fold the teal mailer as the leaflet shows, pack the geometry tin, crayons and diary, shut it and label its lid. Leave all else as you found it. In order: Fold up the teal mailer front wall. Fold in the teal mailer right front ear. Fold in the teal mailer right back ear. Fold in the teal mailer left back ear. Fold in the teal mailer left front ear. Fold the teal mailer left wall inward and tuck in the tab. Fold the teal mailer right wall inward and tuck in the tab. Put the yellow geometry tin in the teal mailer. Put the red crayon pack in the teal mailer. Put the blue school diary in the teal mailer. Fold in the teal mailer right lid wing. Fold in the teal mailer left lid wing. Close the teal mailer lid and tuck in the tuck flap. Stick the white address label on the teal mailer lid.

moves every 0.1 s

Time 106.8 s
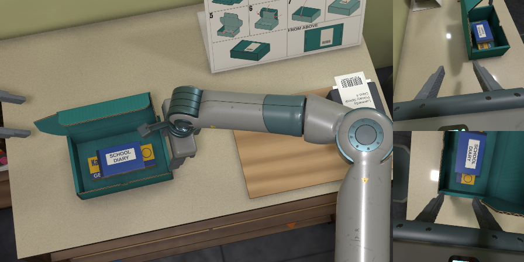C571 R486812345483598496476500597074e578728326 L402795360563576516524500403075e373744264

L530506516
L532506491
L531503469e471496469
L531501458e468492463
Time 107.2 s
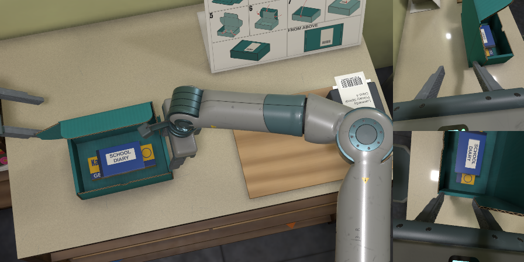C571 R486812345482598496476500597074e578728326 L411797359562577516524500403074e373744263

L539499466
L548499482
L551499500
L547499511
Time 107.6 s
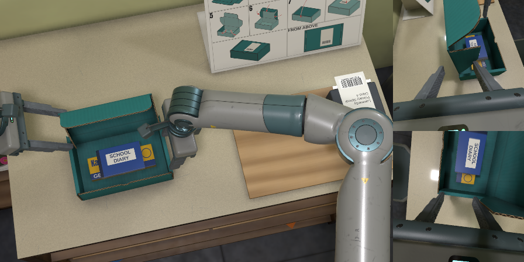C571 R486812345483598496475500597074e578728326 L428797352562577516524501403075e368741257

L533499513
hold
R502508499500500499500 L506499503
hold
